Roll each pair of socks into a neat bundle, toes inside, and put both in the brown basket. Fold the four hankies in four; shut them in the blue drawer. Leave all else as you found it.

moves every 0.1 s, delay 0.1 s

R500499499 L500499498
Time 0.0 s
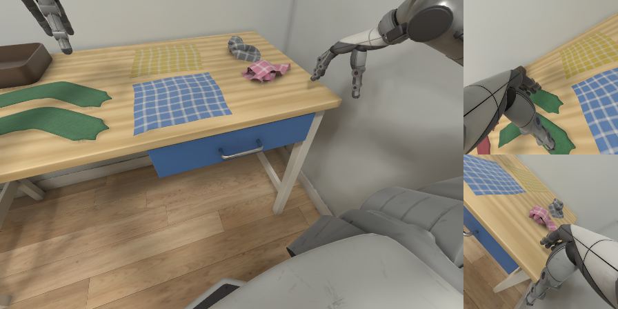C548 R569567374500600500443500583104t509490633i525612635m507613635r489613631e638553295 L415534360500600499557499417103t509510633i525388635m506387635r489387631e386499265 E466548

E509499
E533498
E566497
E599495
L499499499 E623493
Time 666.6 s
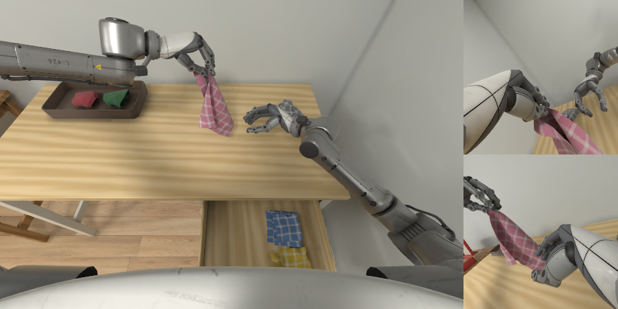C556 R513625366410542494490493599030t515528634i525574635m506573635r489574631e609623270 L482586383551584516419554475000t517457635i527444636m506446637r489448632e377531311 E500556

R495498500498501505500 L501500501499508500500t502483494
R497498499499501503500 L501499500500506500500t502483494
R499499499 L501499499500503500500t502483494
Lt502483494
Lt502483494
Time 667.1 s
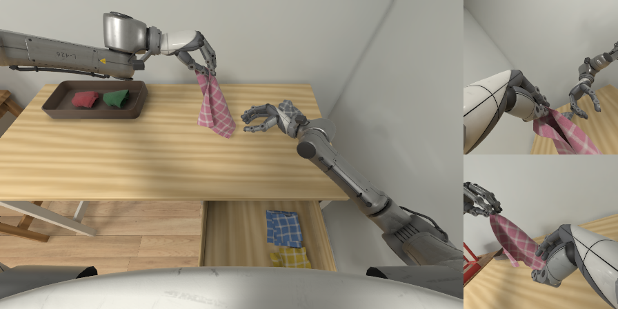C556 R511624366408538494491495599030t515528634i525574635m506573635r489574631e608625270 L482586383552585511417553482000t517457635i527444636m506446637r489448632e380530314 E500556

L500499499t502483494
Lt502483494
Lt502483494
L501499499t502483494
L502499499t502483494
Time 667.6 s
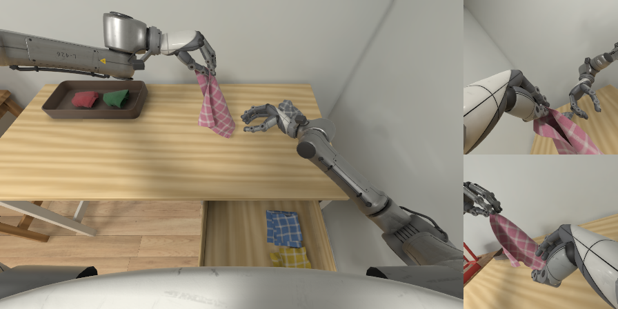C556 R511624366408538494491495599030t515528634i525574635m506573635r489574631e608625270 L482586383552585511417553482000t517457635i527444636m506446637r489448632e380530314 E500556

Lt502483494
Lt502483494
Lt502483494
Lt502483494
Lt502483494
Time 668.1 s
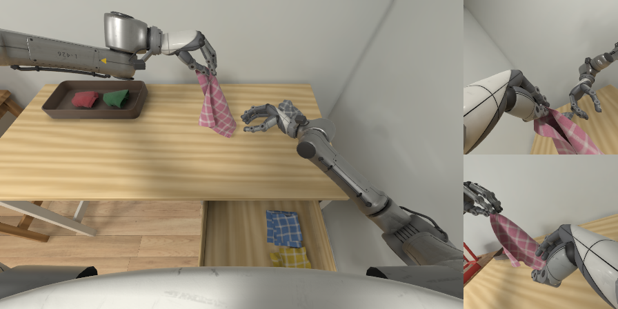C556 R511624366408538494491495599030t515528634i525574635m506573635r489574631e608625270 L483586383552585511417553482000t517457635i527444636m506446637r489448632e380530314 E500556

Lt502483494
Lt502483494
Lt502483494
Lt502483494
Lt502483494
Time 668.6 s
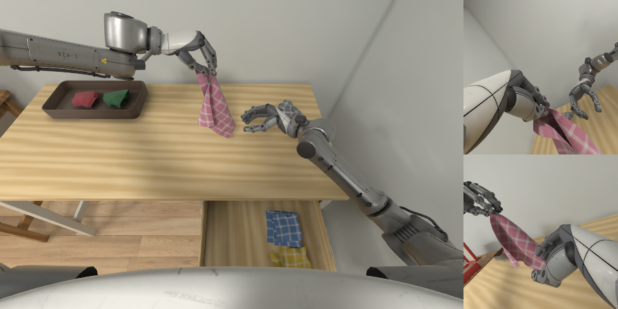C556 R511624366408538494491495599030t515528634i525574635m506573635r489574631e608625270 L483586383552585511417553482000t517457635i527444636m506446637r489448632e380530314 E500556

Lt502483494
Lt502483494
Lt502483494
Lt502483494
Lt502483494
Lt502483494
Lt502483494
Lt502483494
R498498499 Lt502483494
